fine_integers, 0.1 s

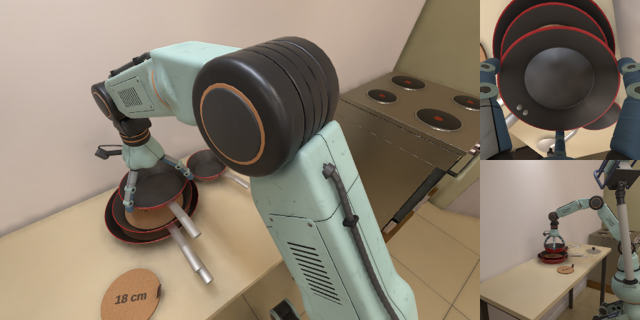R 504 121 110, 1 0 -100, 55 -83 1, 142, tips 0 -95 138, 82 47 139, -82 47 139. Base. Camera 47 162 571, 59 -42 -69, -58 -81 0
50439,12059,10979,30055,9042,166,14210,0,-9487,13821,8237,4653,13856,-8191,4715,13861,0,0,0

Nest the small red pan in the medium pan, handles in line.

50170,13920,11079,30102,9230,186,14210,0,-8355,14324,6424,3671,14681,-6594,3793,14647,-8,10,-1
